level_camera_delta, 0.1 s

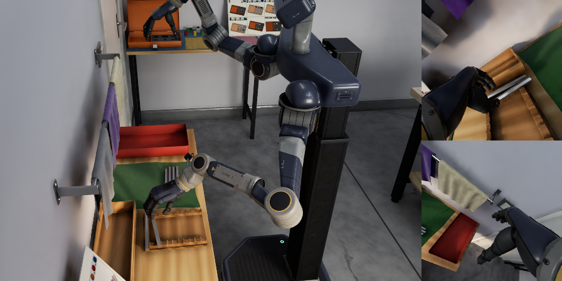R -186 565 1634, 0 100 0, -99 0 -12, 96, tips 15 -12 123, 21 106 124, 4 106 125, -13 107 122, -28 104 102. L -161 968 1062, -20 98 -4, 96 21 21, 30, tips 15 -25 125, 22 -69 126, 4 -70 125, -13 -70 121, -27 -72 110. Base. Camera 1057, 1 54 84, 100 -1 0

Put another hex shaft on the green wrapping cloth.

R500500500 L500504497499499502498t500497499i499501499m500500500r500503500l500503500 B500500500
